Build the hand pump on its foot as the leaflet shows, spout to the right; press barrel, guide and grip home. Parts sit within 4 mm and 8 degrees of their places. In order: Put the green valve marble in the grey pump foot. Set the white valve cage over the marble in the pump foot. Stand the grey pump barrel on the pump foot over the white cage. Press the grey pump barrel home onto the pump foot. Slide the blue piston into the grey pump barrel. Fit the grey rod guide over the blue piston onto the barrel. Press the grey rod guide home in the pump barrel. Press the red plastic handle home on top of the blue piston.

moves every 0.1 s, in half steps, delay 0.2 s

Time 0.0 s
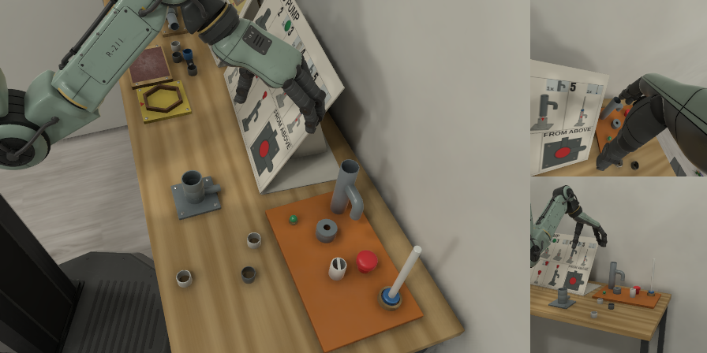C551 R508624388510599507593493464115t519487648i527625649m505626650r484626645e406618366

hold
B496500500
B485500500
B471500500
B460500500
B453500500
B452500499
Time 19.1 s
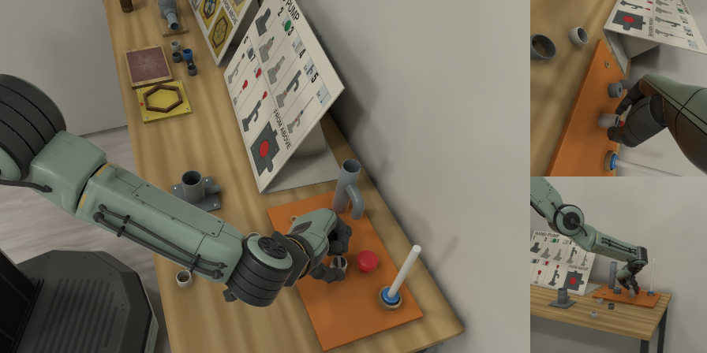C551 R535673339561579495508500600013t520534649i521580650m508552589r487548579e428588337

Rt500503499i500496499
Rt501507498i501492498m500500497r500501498
Rt501510497i502488497m500500496r500500496
R498498500t501510497i502489497
R488492506500498500500t501512497i502488497m500500496r500500497
R477484513m500500496r500500497
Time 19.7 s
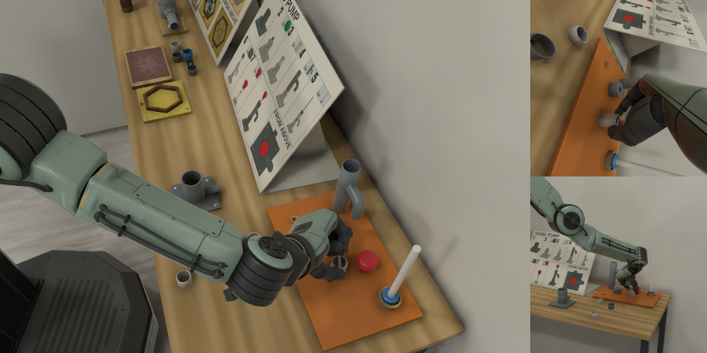C551 R535673339562579495509500600010t519536649i521578650m508552586r487548576e428589338

R469480519500498500500m500500496r500500497
R459480526500496500500m500500496r500501497
R453480530t501511497m500500496r500501497
R447478532500496500500
R439476536500494500500m500501497r500501497
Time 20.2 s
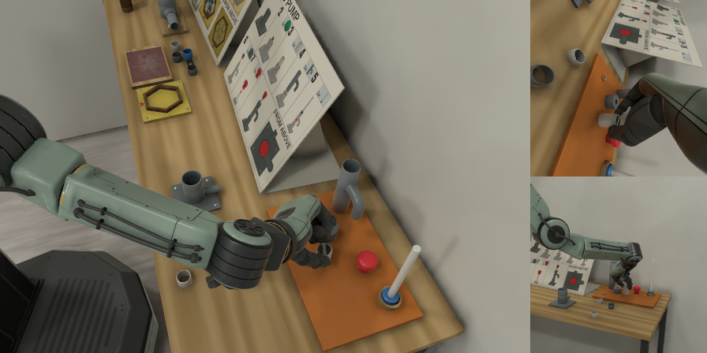C551 R525668345561579496506500600010t519536649i521577650m509553579r487549572e413602344

R432474541500494500500
R426474547500494500500
R420474551502492500500m500501499r500501498
R418476551502492500500
R418478551500492500500
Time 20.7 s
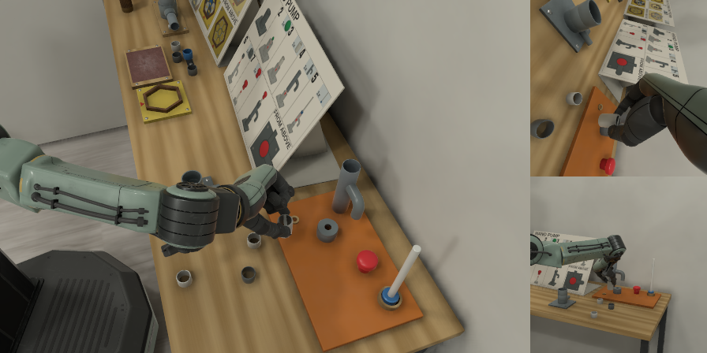C551 R506661357562579499501500600010t519536649i521578650m509554576r487550568e393613352

R416484551500492500500
R416486551502492500500
R416490553502492500500
R416496553500494500500
R418502549500494502500
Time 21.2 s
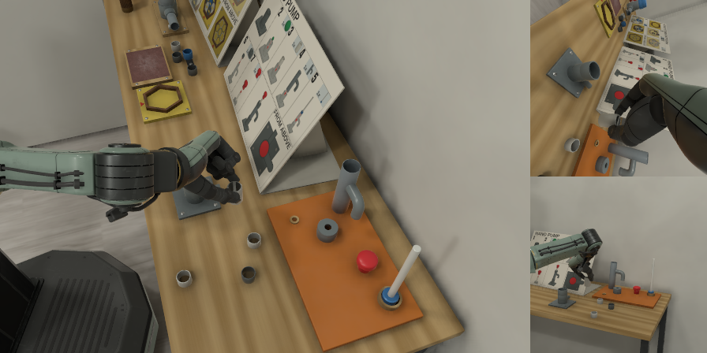C551 R483656371562578503494500600011t519536649i521578650m509554576r486551567e371618360

R426504545502492502500
R443504536502494500500
R461506524
R480504513
R494502504
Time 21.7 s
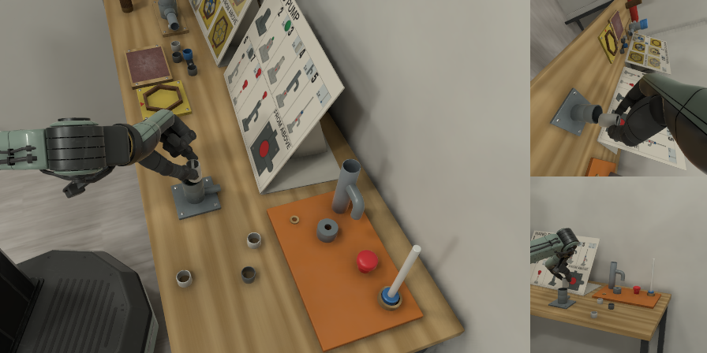C551 R465656383562578506490500599011t519536649i521578650m509554576r486551567e353618363

R500500500500498502500
hold
hold
R502504500504500500500
R502510500
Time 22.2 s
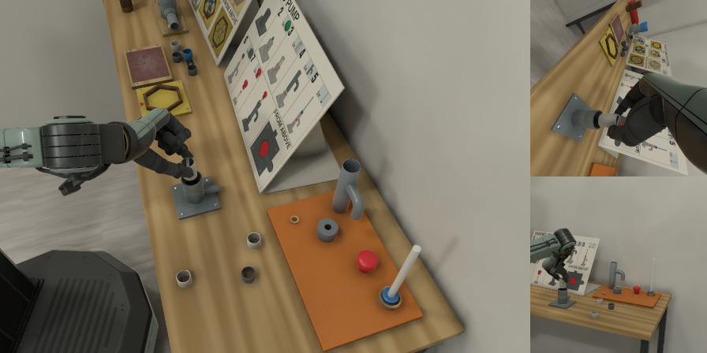C551 R464657383561579507489500599011t519536649i521578650m509554576r486551567e353618363

R502514500
R500518500502500500500
R500522500
R500524500
R500522500
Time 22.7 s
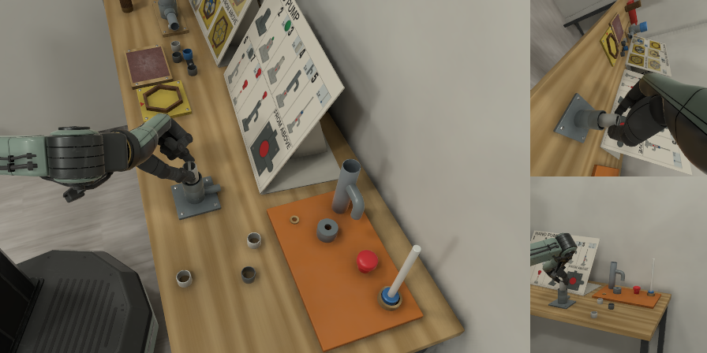C551 R465661383561579509489497599011t519536649i521578650m509554576r486551567e353618364

R498518500
R500512500
R500506500t501508498i501491498
R500502500t500503499i500497499
Rt500499500i500501500
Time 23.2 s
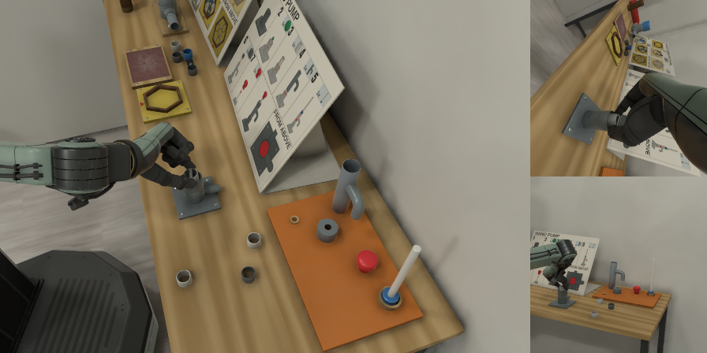C551 R465665383561579509489497599011t519536649i521578650m509554576r486551567e353618364

hold
Rt500499500i500501500
Ri500501500
Rt501497500i500503500
Rt500493500i499506500m500499504r500499504
Rt501492500m500498508r500497507
Rt500496500i499502500m500498509r500498509
